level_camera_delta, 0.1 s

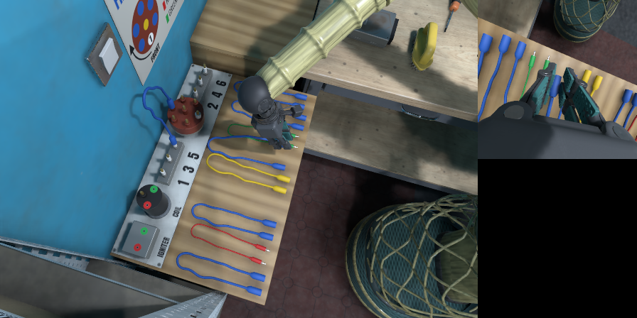R 140 864 389, 39 92 -9, -20 -1 -98, 16. Camera 953, 2 93 36, 100 -2 0

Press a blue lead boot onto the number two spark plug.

R473477516505490533484
